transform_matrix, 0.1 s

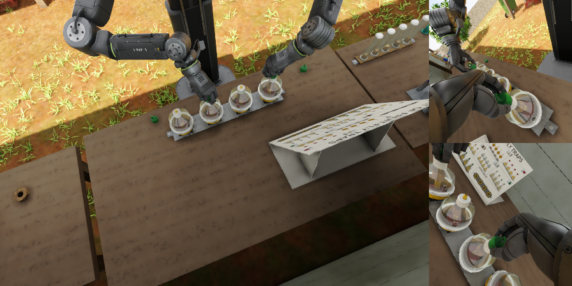R 506 -110 157, 0 0 -100, 93 36 0, 19, tips 13 21 105, 20 52 105, 4 52 106, -9 36 47, -18 35 43. L 505 138 156, 1 1 -100, 33 94 1, 19, tips 13 -21 104, 20 -53 105, 5 -53 105, -8 -36 47, -18 -35 43. Base. Camera 957 -201 841, -38 6 -92, 35 93 -8
right matrix: -0.365 0.931 0.000 0.506 0.931 0.365 -0.005 -0.110 -0.004 -0.002 -1.000 0.157; gripper: 0.019; thumb: 0.013 0.021 0.105; index: 0.020 0.052 0.105; middle: 0.004 0.052 0.106; ring: -0.009 0.036 0.047; little: -0.018 0.035 0.043
left matrix: -0.943 0.332 0.009 0.505 0.332 0.943 0.012 0.138 -0.004 0.014 -1.000 0.156; gripper: 0.019; thumb: 0.013 -0.021 0.104; index: 0.020 -0.053 0.105; middle: 0.005 -0.053 0.105; ring: -0.008 -0.036 0.047; little: -0.018 -0.035 0.043
base: 0.000 0.000 0.000

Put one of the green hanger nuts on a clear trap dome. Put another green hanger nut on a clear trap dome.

right matrix: -0.094 0.996 0.006 0.506 0.996 0.094 -0.004 -0.111 -0.004 0.006 -1.000 0.157; gripper: 0.004; thumb: 0.014 0.043 0.098; index: 0.018 0.043 0.102; middle: 0.004 0.041 0.101
left matrix: -0.715 0.699 0.003 0.504 0.699 0.715 -0.002 0.137 -0.004 0.001 -1.000 0.155; gripper: 0.005; thumb: 0.014 -0.042 0.098; index: 0.018 -0.043 0.101; middle: 0.005 -0.044 0.102
